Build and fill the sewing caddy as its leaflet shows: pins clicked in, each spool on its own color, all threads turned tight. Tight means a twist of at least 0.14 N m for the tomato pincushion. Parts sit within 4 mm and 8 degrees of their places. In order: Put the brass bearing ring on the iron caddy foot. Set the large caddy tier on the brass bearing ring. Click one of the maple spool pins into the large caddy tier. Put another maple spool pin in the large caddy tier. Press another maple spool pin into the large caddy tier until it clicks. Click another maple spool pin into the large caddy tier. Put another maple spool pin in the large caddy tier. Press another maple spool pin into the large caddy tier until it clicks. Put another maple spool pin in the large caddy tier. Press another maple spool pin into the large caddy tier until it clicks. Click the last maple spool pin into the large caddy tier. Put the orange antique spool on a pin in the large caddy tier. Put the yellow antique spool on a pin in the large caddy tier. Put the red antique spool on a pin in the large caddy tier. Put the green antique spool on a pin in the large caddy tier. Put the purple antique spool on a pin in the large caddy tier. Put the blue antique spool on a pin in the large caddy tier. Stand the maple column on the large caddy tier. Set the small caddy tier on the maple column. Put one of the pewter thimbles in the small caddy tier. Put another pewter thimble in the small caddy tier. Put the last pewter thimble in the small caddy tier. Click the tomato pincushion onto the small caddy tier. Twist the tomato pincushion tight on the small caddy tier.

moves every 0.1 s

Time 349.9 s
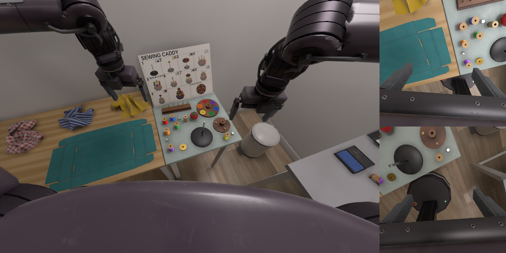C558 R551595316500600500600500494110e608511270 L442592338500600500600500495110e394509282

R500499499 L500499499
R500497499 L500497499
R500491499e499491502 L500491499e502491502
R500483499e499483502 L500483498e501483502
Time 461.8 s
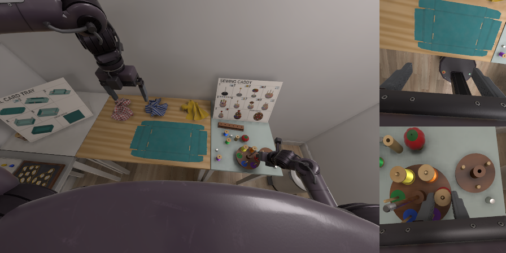C558 R604685310506593537599500484030e596606208 L442592338500600500600500495110e394509282

R499503499
hold
R500500499
hold
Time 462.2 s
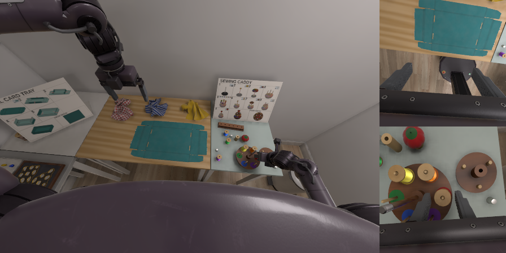C558 R604687310506593537599500484044e596606208 L442592338500600500600500495110e394509282

hold
hold
hold
R499492499
R500484501
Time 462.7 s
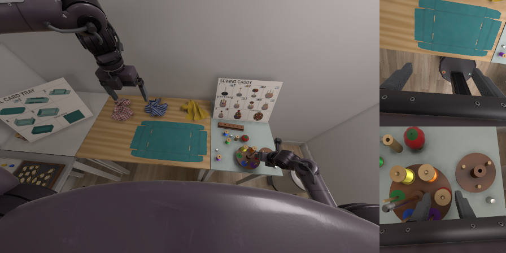C558 R604684310506593537599500484044e596606208 L442592338500600500600500495110e394509282

R501478507500501500500
R501477516
R501485529498502500500
R499496539497503500500
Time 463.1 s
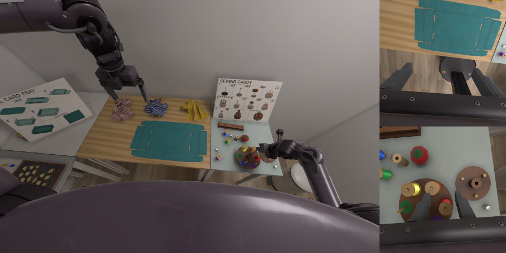C558 R605677321507593535598500482044e597608216 L442592339500600500600500495110e394509283

R489503540497503500500
R476507534497503501500
R463508525497504501500
R453508519497504500500
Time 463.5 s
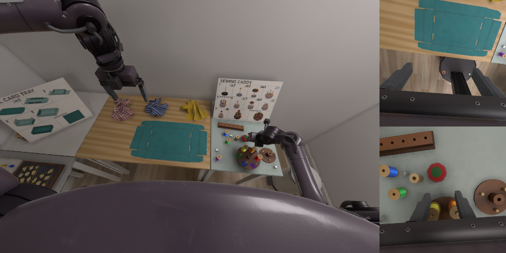C558 R592681334507595530597500476044e592614232 L442592338500600500600500495110e394509282

R448508515497504500500
R448510513498504501500
R452512511498504501500
R459513510498503501500
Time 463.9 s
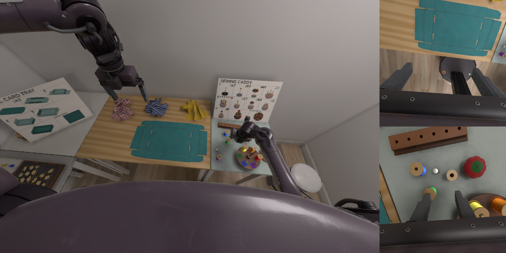C558 R571686341508596525596500471044e583618241 L442592338500600500600500495110e394509282

R473513506
R487511502
R495506500
R499501499
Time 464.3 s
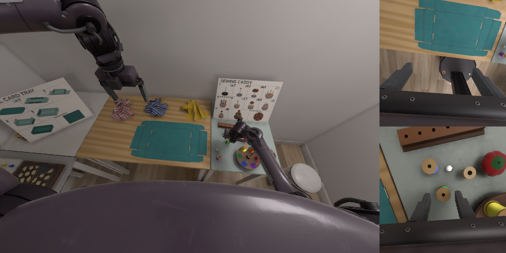C558 R565690342508597525595500470044e581618245 L442592338500600500600500495110e394509282

hold
hold
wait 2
R500503499
R500508499
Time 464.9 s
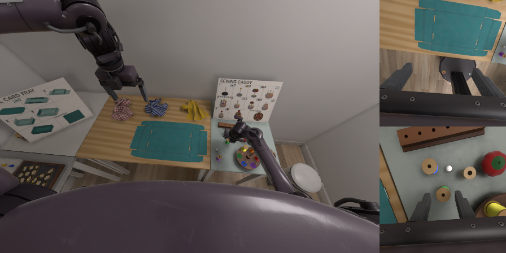C558 R565691342508597525595500470044e581618245 L442592338500600500600500495110e394509282

R501512499
R500514500500500500460
R500510500500500500460
R500505499500500500460
